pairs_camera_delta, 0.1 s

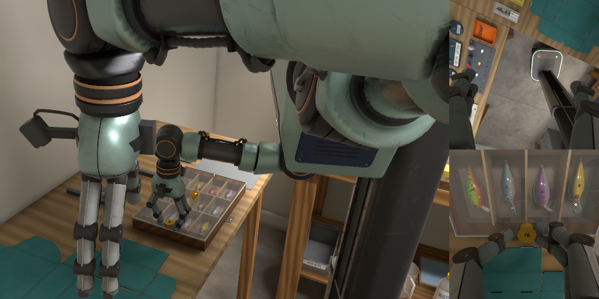R -150 189 1153, -6 88 47, 94 21 -27, 29, tips 0 -24 146, 12 23 147, -12 22 147. L -116 89 469, -6 88 46, 4 -46 89, 126, tips 0 75 145, 12 -74 147, -12 -74 147. Base. Camera 763, 7 -88 -46

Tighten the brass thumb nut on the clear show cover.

R: position x=+0 y=+0 z=-1 rotation rx=+0.3 ry=-3.5 rz=-1.9 grip=-9 thumb thumb_x=+0 thumb_y=+5 thumb_z=+0 index index_x=+0 index_y=-6 index_z=+0 middle middle_x=+0 middle_y=-5 middle_z=+0 | L: position x=+0 y=+0 z=+0 rotation rx=-0.1 ry=+0.0 rz=+0.0 | base forward=+0 left=+0 turn_left=+0.0
